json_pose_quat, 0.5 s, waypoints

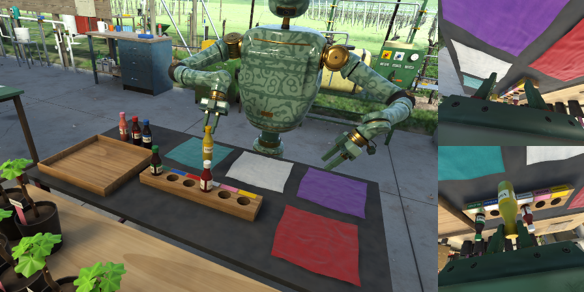R 490 -140 208, 56 5 -82, -8 100 0, 26. L 413 315 161, 16 -55 -82, 96 28 0, 59. Base. Camera 1360 300 666, -80 -36 -48, -44 90 5
{"right": {"position": [0.490, -0.140, 0.208], "rotation": [0.296, -0.040, 0.954, 0.014], "gripper": 0.026}, "left": {"position": [0.413, 0.315, 0.161], "rotation": [0.238, 0.574, 0.762, -0.180], "gripper": 0.059}, "base": [0.000, 0.000, 0.000]}

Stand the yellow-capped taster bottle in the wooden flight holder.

{"right": {"position": [0.570, 0.043, 0.208], "rotation": [0.294, -0.161, 0.941, 0.052], "gripper": 0.019}, "left": {"rotation": [0.239, 0.574, 0.762, -0.180]}}
